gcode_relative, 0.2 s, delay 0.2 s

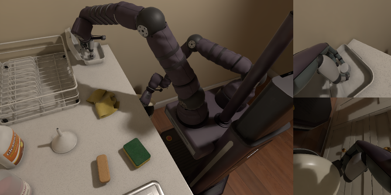R 452 239 499, 32 42 -85, -88 47 -10, 0, tips 21 47 89, 16 43 140, 6 35 80, -9 32 70, -23 31 62. L 598 500 933, 7 -2 -100, -97 25 -7, 17, tips 15 -16 139, 15 -59 140, 7 -35 79, -8 -32 70, -22 -32 62. Camera -298 639 1570, 56 -34 -75, -43 -90 9

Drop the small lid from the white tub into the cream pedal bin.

T1 G91 G1 X15.1 Y-12.4 Z17.0 A3.0 B1.9 C-0.5 S0.0
T2 G91 G1 X0.0 Y0.0 Z0.0 A0.0 B0.0 C0.0 S0.8
T2 M100 (index) -0.7 1.3 -0.1
T2 M100 (middle) 0.0 -0.1 -3.9
T2 M100 (ring) 0.0 -0.6 -2.7
T2 M100 (little) 0.0 -1.3 -2.9
